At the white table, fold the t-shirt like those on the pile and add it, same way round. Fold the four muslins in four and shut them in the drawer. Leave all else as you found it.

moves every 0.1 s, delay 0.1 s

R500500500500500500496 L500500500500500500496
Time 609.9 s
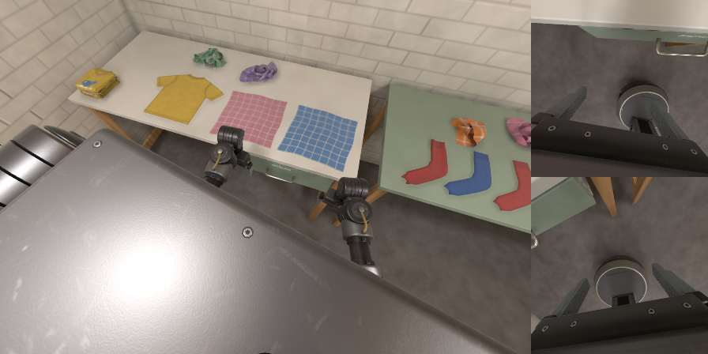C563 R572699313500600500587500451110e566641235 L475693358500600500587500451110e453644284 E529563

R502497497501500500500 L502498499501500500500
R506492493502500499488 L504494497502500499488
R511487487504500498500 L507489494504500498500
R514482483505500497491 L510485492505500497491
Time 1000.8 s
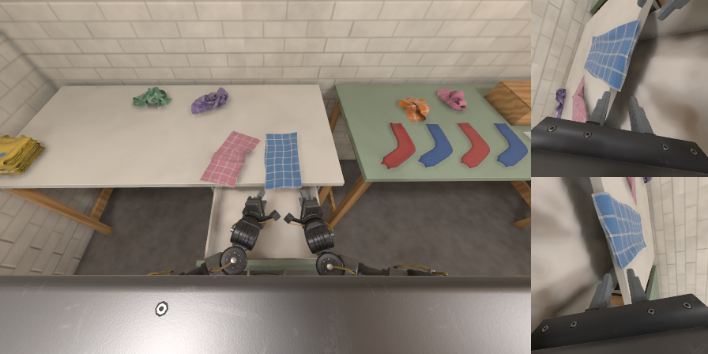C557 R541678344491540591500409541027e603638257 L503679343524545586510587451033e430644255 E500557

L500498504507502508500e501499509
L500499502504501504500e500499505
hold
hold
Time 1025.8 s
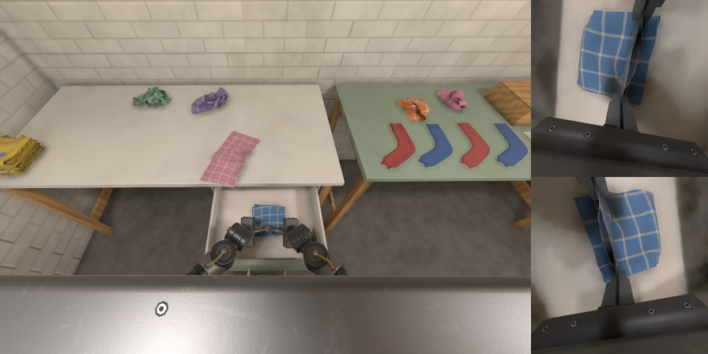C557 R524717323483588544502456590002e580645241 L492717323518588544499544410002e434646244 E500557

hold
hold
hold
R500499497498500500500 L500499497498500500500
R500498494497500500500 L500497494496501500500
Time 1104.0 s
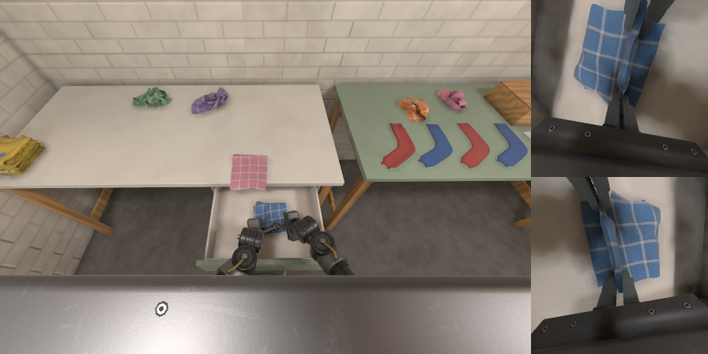C557 R525717329475587542483453587011e575646241 L497717324508587548517547413004e450646239 E500557

hold
hold
R500498500 L500499500
R500497500499499501510 L501498500499500499510
R500497499498499500503 L501497499498500499500
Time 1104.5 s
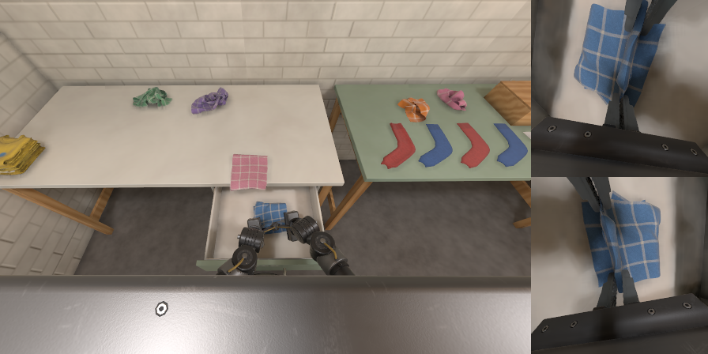C557 R525717329474587541483454587011e575646241 L497717324509587548517546413004e450646239 E500557

R500497499497500500513 L500497499498500500520
R500497498497500500500 L500498498498500500500
R500498497498500499500 L500498497497500499500
R500499495497500499500 L500499495496500499500
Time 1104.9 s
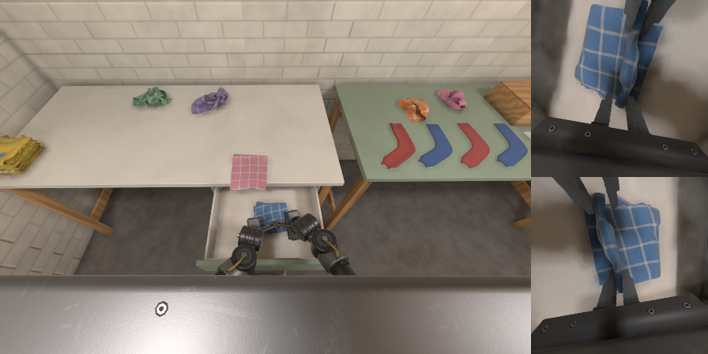C557 R525715328475589538483457589024e574646241 L497716323509589545517543411024e450646239 E500557

R500500494496500499500 L500499494496500499500
R500500494495500499500 L500500494496500499500
R500501493495501499500 L500501494496501499500
R500502491494502499500 L500503493494502499500
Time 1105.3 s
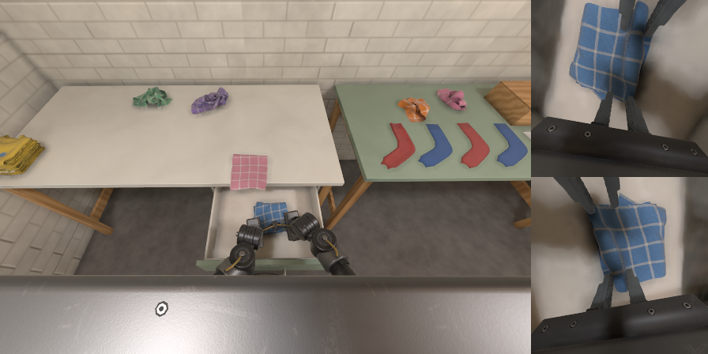C557 R525715326476591533482462591024e573646241 L497716321510591540517538409024e450646238 E500557

R501504488493502499496 L500504491492502499497
R501504486491503499500 L501504488491502499500
R501505484490503499493e487500496 L501504486490503499495
R501505483490503498500e486500496 L500505486490503499500
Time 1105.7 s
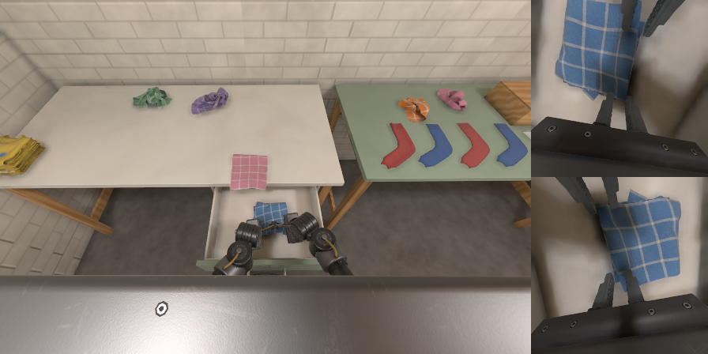C557 R525717321478595524485473595017e571646240 L498717316513595529515527405018e451645238 E500557

R500505483490503498500 L500505487490503498500
R501503488492503499500 L500503490492503498500
R501500493494502499500 L501500495494503499497
R501495497496502499500 L500494499496502500500
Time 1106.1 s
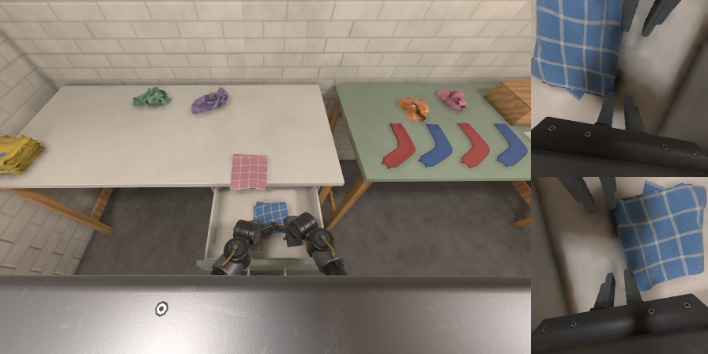C557 R526719315481597512489486598017e565646239 L498719312516597516511514402015e454645237 E500557

R500489500498501500497 L500489500
R499485500500501500500 L500485501500501500500
R500484500500501500496 L500484500
R500485500501501500500 L500485501501501500500
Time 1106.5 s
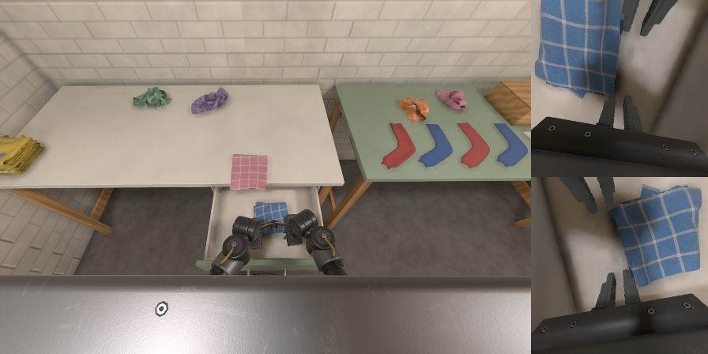C557 R526714315481598511491487599013e563646238 L498714312516598514509513401015e454645237 E500557

R500486501502501500500 L499486502502501500497
R499486502503501500500 L499487504503501500500
R499487503504501500500 L499487505504501501500
R499488504505501501500 L499487506505501501500
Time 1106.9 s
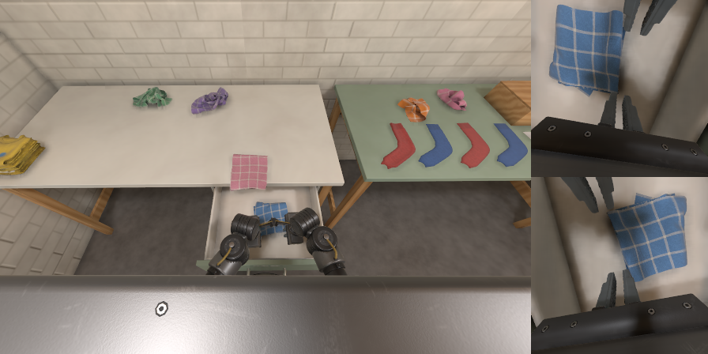C557 R525707315481597515492484598013e564646236 L497707313516597518508517402012e450646237 E500557

R499488505504501501497 L499488507504501500500
R499488506504501500500 L499489507504501500500
R498489507504501500500 L499489507504501500500
R499492506503501500500 L499492506503501500503
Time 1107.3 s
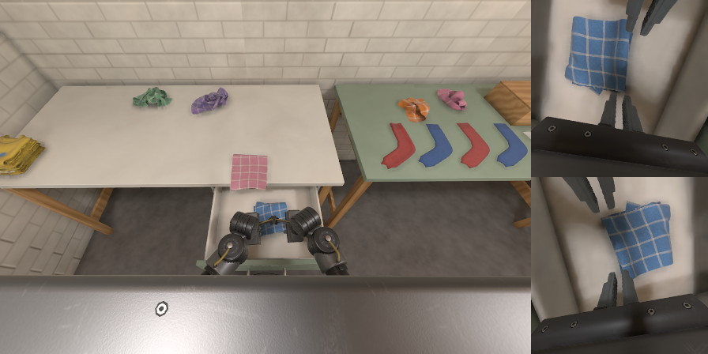C557 R525703317481596520493478597010e565646235 L497703316516596523506522403012e447646238 E500557

R499494504502501500500 L499494505502501500500
hold
L500499500500500500496
L500500500500500500500
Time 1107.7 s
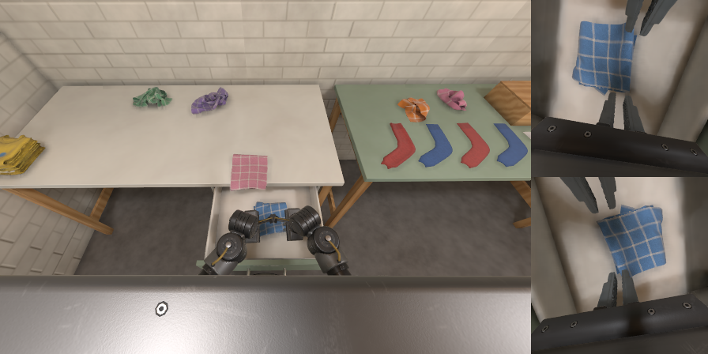C557 R525701319481596523495476597010e567646236 L497701317516596525505524403014e445646240 E500557

hold
hold
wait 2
L498501502502500501500
L496503506504501501497e496500502
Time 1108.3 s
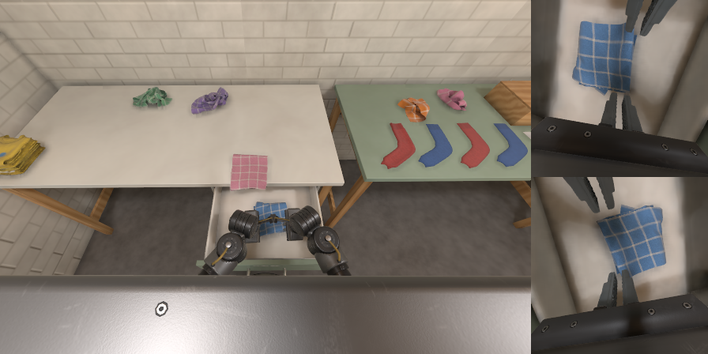C557 R525701319481596523494476597010e567646236 L497701317516595525505524403011e445646240 E500557

L493506510506501502500e493501503
R500500501 L493508511508501503500e490501505
L492509513509501503495e485500507
L492510513510501503500e486499507
